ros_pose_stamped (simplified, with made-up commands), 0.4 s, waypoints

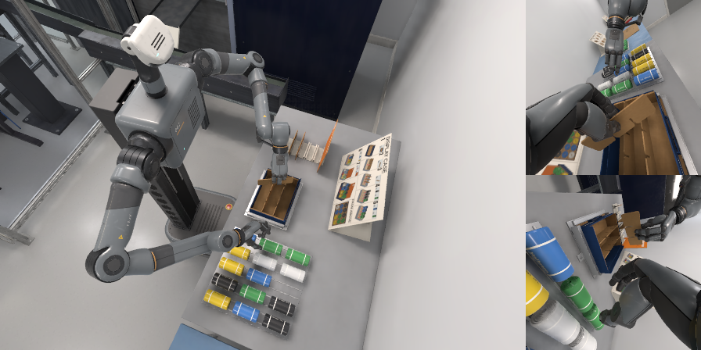R 469 -240 137, 65 -8 -76, 12 99 -1, 50, tips 17 14 124, 27 80 125, 6 80 125, -13 41 67. L 457 25 166, 3 -8 -100, -30 95 -9, 0, tips 16 -41 123, 24 -54 124, 6 -53 124, -13 -42 57. Base. Camera 535 -560 1275, -11 47 -88, 97 26 2
right_pose: {position: {x: 0.4687, y: -0.2397, z: 0.1371}, orientation: {x: 0.056, y: 0.936, z: -0.024, w: 0.346}}
right_gripper: {position: 0.0503}
right_thumb: {thumb_x: 0.0171, thumb_y: 0.0135, thumb_z: 0.1238}
right_index: {index_x: 0.0266, index_y: 0.0803, index_z: 0.1246}
right_middle: {middle_x: 0.0056, middle_y: 0.0804, middle_z: 0.1247}
right_ring: {ring_x: -0.0131, ring_y: 0.0407, ring_z: 0.0668}
left_pose: {position: {x: 0.4566, y: 0.0247, z: 0.1664}, orientation: {x: -0.154, y: 0.987, z: -0.044, w: 0.007}}
left_gripper: {position: 0.0000}
left_thumb: {thumb_x: 0.0165, thumb_y: -0.0406, thumb_z: 0.1226}
left_index: {index_x: 0.0241, index_y: -0.0540, index_z: 0.1240}
left_middle: {middle_x: 0.0056, middle_y: -0.0534, middle_z: 0.1241}
left_ring: {ring_x: -0.0135, ring_y: -0.0421, ring_z: 0.0568}
base: {forward: 0.0000, left: 0.0000, turn_left: 0.000}

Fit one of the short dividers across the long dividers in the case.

right_pose: {position: {x: 0.4684, y: -0.2395, z: 0.1374}, orientation: {x: 0.056, y: 0.936, z: -0.024, w: 0.346}}
right_gripper: {position: 0.0501}
right_thumb: {thumb_x: 0.0167, thumb_y: 0.0126, thumb_z: 0.1238}
right_index: {index_x: 0.0266, index_y: 0.0799, index_z: 0.1246}
right_middle: {middle_x: 0.0056, middle_y: 0.0800, middle_z: 0.1247}
right_ring: {ring_x: -0.0131, ring_y: 0.0409, ring_z: 0.0669}
left_pose: {position: {x: 0.4615, y: -0.0488, z: 0.1459}, orientation: {x: 0.050, y: 0.998, z: -0.047, w: -0.004}}
left_thumb: {thumb_x: 0.0216, thumb_y: -0.0700, thumb_z: 0.1075}
left_index: {index_x: 0.0231, index_y: -0.0391, index_z: 0.1173}
left_middle: {middle_x: 0.0056, middle_y: -0.0395, middle_z: 0.1160}
left_ring: {ring_x: -0.0133, ring_y: -0.0417, ring_z: 0.0570}
